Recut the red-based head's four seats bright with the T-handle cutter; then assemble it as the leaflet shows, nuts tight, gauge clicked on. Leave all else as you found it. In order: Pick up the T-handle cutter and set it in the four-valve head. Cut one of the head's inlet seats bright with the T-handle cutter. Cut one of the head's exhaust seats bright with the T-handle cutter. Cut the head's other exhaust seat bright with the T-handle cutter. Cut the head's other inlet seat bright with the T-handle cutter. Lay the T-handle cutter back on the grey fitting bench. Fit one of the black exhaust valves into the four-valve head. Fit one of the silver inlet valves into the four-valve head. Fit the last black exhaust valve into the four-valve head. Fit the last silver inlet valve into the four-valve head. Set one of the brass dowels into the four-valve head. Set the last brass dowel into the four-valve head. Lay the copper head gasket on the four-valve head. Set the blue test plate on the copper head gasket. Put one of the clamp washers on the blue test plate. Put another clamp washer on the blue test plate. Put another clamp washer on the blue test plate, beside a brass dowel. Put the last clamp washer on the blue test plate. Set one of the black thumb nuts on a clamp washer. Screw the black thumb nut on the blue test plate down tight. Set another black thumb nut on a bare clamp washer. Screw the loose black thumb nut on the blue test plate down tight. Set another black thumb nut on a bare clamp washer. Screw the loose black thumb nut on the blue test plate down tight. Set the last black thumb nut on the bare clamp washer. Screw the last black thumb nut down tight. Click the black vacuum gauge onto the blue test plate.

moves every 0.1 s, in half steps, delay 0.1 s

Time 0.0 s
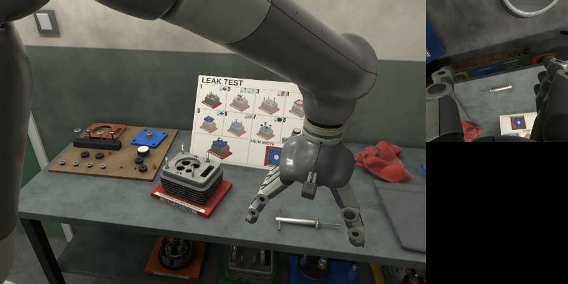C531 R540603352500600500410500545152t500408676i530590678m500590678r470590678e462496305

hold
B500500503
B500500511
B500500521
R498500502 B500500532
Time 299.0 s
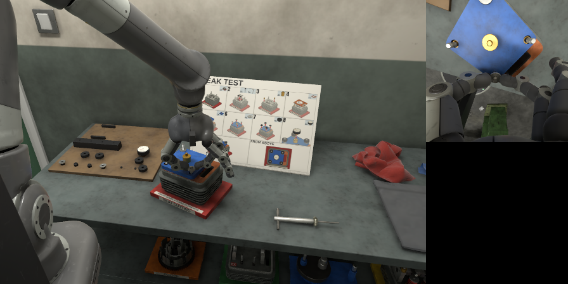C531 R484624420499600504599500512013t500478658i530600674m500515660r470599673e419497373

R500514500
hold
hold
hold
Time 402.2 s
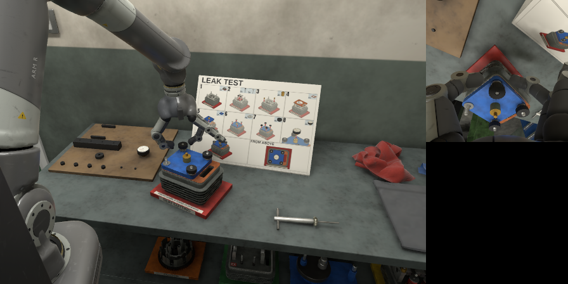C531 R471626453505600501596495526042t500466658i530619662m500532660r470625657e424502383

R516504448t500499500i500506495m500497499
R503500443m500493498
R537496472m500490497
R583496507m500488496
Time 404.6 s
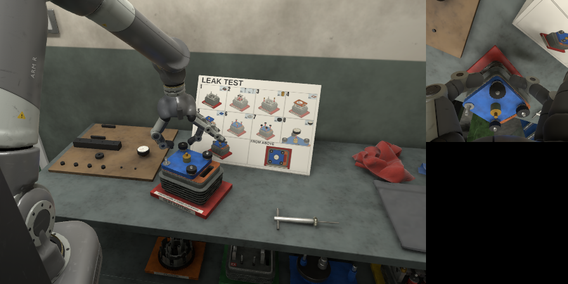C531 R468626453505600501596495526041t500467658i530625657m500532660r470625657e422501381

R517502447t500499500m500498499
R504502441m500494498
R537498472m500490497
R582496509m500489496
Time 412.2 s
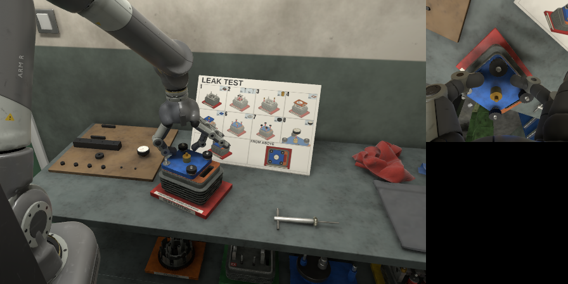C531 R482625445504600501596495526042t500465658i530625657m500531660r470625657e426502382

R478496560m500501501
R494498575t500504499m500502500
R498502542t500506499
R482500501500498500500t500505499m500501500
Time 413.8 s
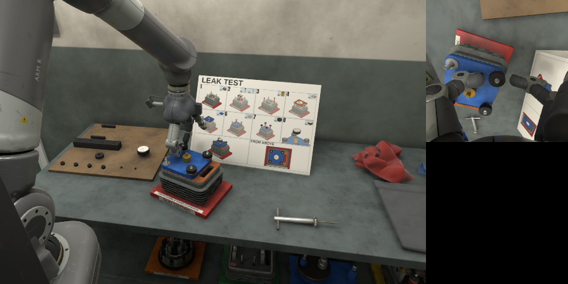C531 R475625449499600500528500596042t500467658i530625657m500532660r470625657e431501379

Rt500505500m500496500
R502500501m500495500
R504500501t500505500m500495500
Rt500504500m500495500
Rm500495500
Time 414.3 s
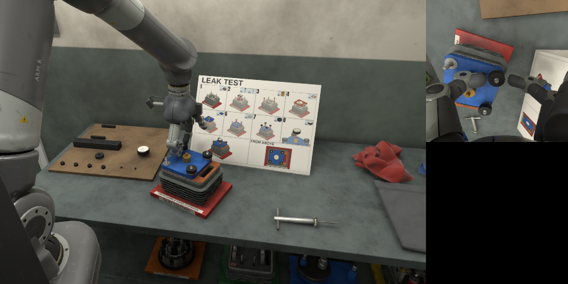C531 R476625449499600500529500596032t500471658i530625657m500527660r470625657e431502379

Rt500503500m500495500
R500500500500504500500t500503500m500495500
R500500500500520500500t500498500m500495500
R500500500500538500500t500507496i500498501m500487494r500497503
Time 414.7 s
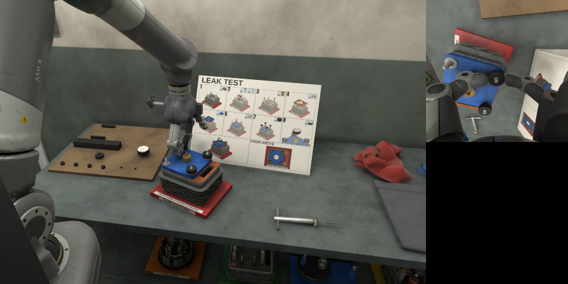C531 R476625449499600500532500595026t500473659i530625657m500522660r470625657e431502380

R500500500500546500500t500516491i500495504m500474484r500494506
R501500496500548500500t500523486i500493506m500466475r500493506
R501500496500548500500i500492506r500492506
R503500497500548500500t500524487i500492506m500464475r500492506
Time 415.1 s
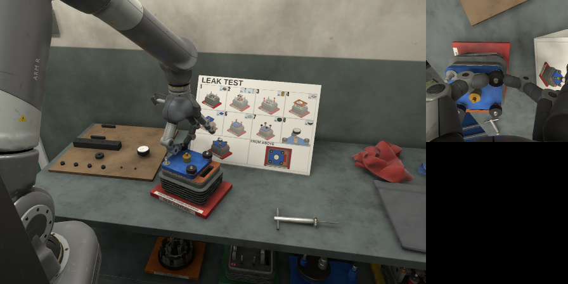C531 R475625449499600500562500579022t500475657i530619662m500521660r470619662e429502381

R503500497500548500500t500523487i500492506r500492506
R501500496500548500500i500492505r500492505
R501500496500548500500i500492505m500464474r500492505
R501502496500550500500i500492505r500492505
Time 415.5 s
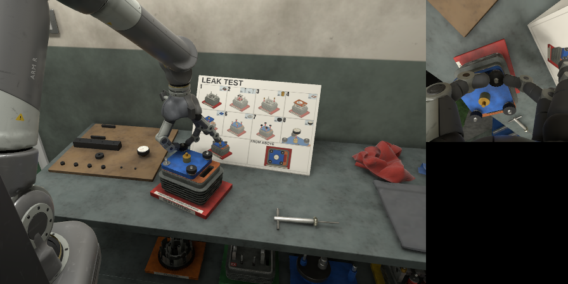C531 R475624450499600500585501553022t500476657i530609669m500521660r470609669e427502382

R501502496500550500500i500492505r500492505
R501502498500546500500i500492504r500493504
R499502497500528500500
R499504497500512500500
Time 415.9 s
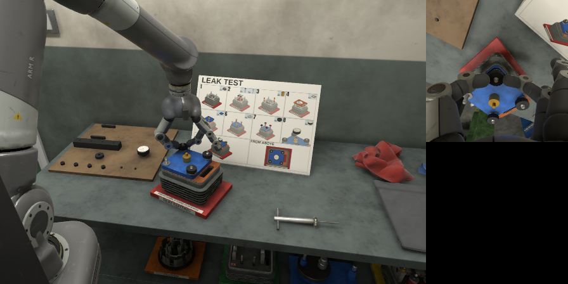C531 R476624449499600500598500522021t500476658i530599675m500520660r470600674e426502382

Ri500496501r500498501
hold
R500500500500500500500
hold
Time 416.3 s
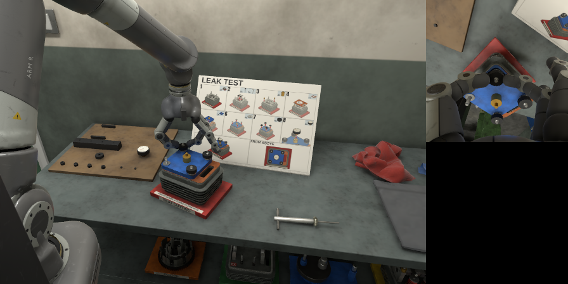C531 R476624449500600500598500521021t500476658i530594676m500520660r470598675e426502382

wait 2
Rt500520489m500469479r500499500
Rt500509496m500485493
Rt500499500m500500501r500501500
Rt500498500m500502500r500501500
Rt500496500m500503500
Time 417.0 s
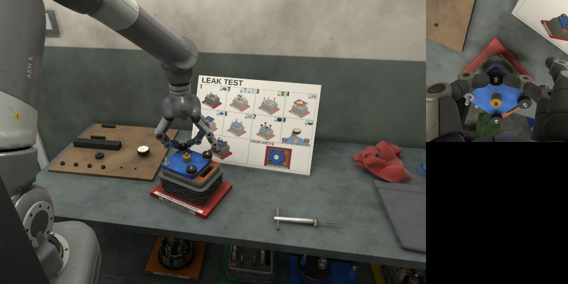C531 R476624449500600501598500521023t500475658i530594676m500521661r470599675e426502382

Rt500495500m500504500
Rt500493501i500512494m500508500r500511494
Rt500496500i500517491r500515491
Rt500498500i500521488m500504499r500514491
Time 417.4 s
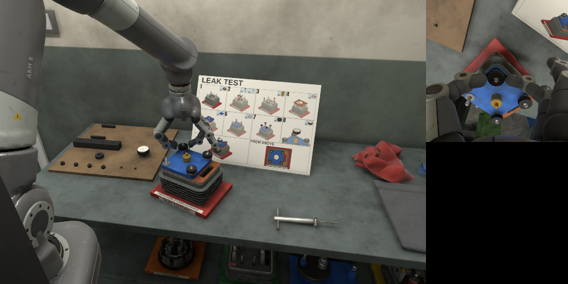C531 R476624449500600500598500520036t500469658i530603672m500528660r470607671e425502382

Ri500515490r500510493
R500500500500498500500i500512492r500510492
R498500499500470500500t500501500i500509493r500510492
R496502499500432500500i500506495r500505495
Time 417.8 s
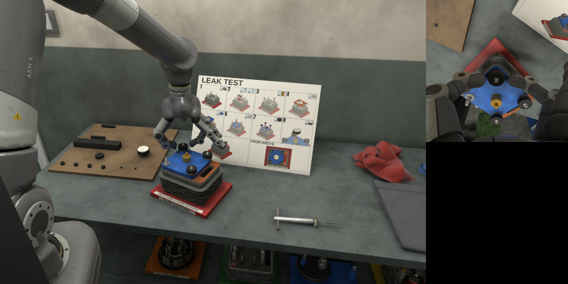C531 R476624449500600500596500530037t500469657i530622659m500529660r470619662e426502382

R498502499500410500500r500505496
R500500500500406500500i500504496r500504496
R500500500500406500500
R500500500500410500500
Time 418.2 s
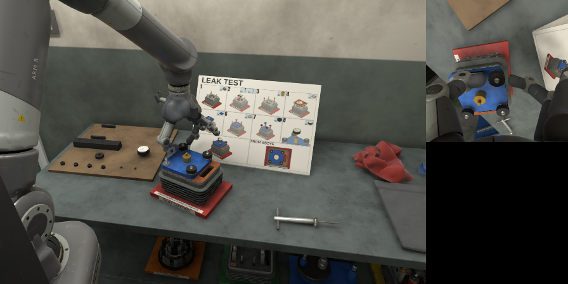C531 R475625449499600500554500584036t500469657i530621660m500529660r470624657e430502380

R500500500500440500500
R500500500500476500500
hold
hold
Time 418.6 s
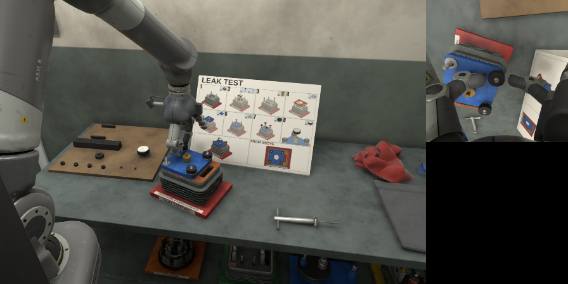C531 R475625449499600500528500596036t500469657i530622660m500529660r470625657e431502379

Rt500502500i500503497m500498500
R503500499t500505500m500495500
hold
Rm500496500
Rt500503500m500496500
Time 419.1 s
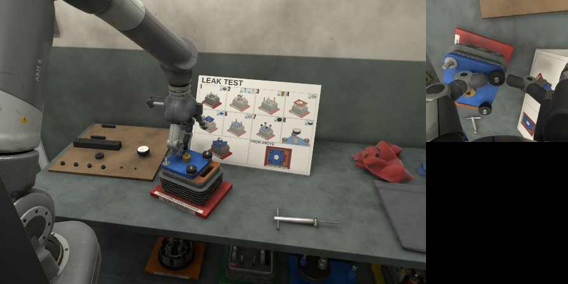C531 R476625449499600500529500596028t500473657i530621661m500525660r470625657e431502379

R500500500500504500500t500499500m500496500
R500500500500520500500t500498500m500500501
R500500500500538500500t500507496i500502498m500487493r500496503
R500500500500546500500t500516491i500499501m500474484r500493506
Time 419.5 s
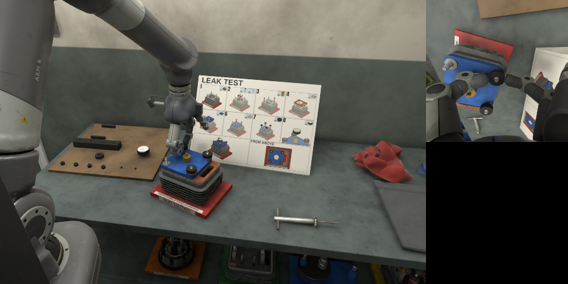C531 R476625449499600500539500592027t500473658i530621661m500523660r470625657e431502380

R500500500500546500500t500522487i500495504m500466476r500493506
R501500498500546500500t500521488i500493505m500467478r500492506
R501500498500548500500t500523488i500492506m500465477r500492506
R498502499500548500500i500492505r500492506
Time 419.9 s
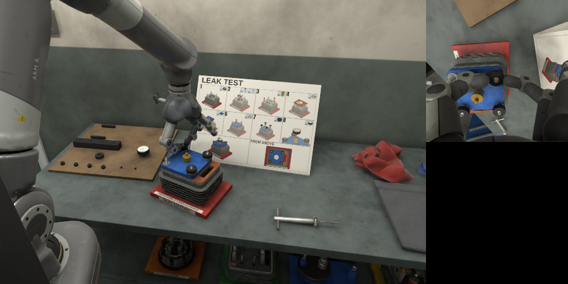C531 R476624449499600500565500576022t500475657i530615665m500521659r470617663e429502381

R498502499500548500500i500492505r500492505
R498504499500548500500r500492505
R500504500500550500500i500493504r500492505
R498504499500550500500i500493504r500492505
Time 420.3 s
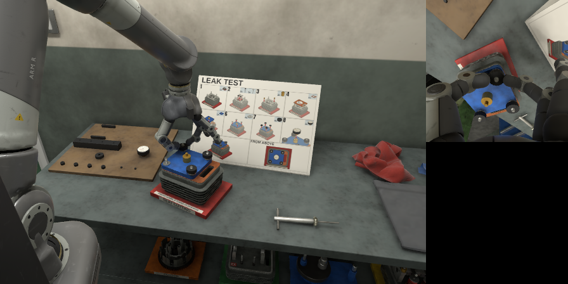C531 R476624449499600500589500545022t500476657i530606671m500521659r470606670e427502382

R499506497500548500500r500491504
R498506499500532500500
Ri500497501m500464475r500495502
hold
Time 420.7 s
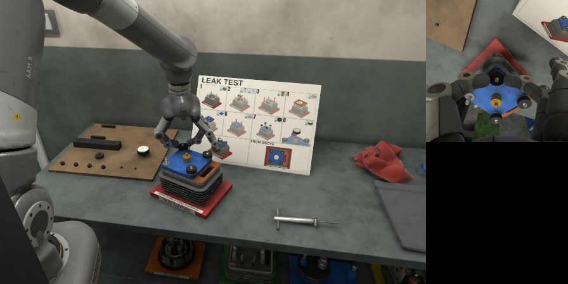C531 R476624450500600501598500521022t500476657i530600675m500521660r470596675e425502382

hold
R500500500500500500500i500497501
hold
hold
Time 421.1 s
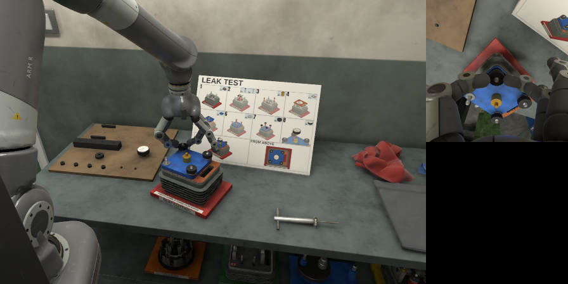C531 R476624450499600501598500522022t500476657i530595676m500521660r470595676e425502382

hold
Rt500514493m500476487
Rt500502499m500495498
Rt500499500m500501500
Rt500497500m500503500
Rt500496500m500504500
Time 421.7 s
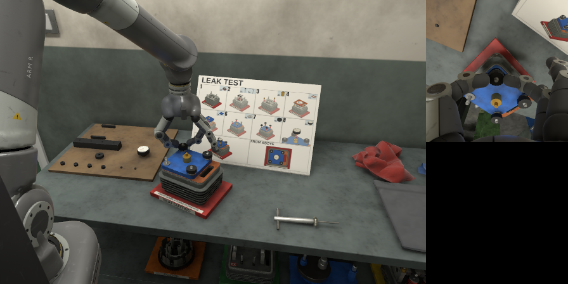C531 R476624450500600501598500521023t500475657i530595676m500521660r470595676e425502382

Rt500493500i500506497m500507500r500505497
Rt500495500i500516491m500506500r500516492
Ri500517491r500517491
Ri500516490r500520487
